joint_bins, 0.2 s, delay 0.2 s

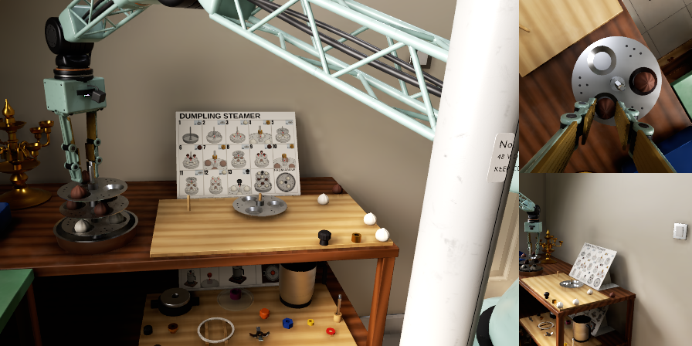R joints -39 65 45 0 70 -10, 854 674 176, 0 0 -100, -76 65 0, 36. Torso joints 155. Camera -272 401 546, 93 -16 -32, -16 -99 3

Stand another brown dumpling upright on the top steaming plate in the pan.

128 128 128 128 128 128 44 128
